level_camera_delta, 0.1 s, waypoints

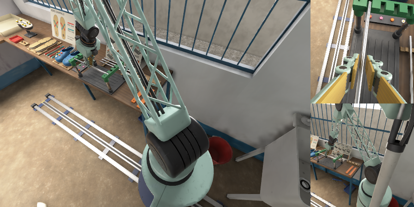R -503 638 831, -41 88 24, 51 0 86, 18. Base. Camera 843, 0 81 58, 100 0 0

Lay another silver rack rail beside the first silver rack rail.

R500486501500500500500 B500500500
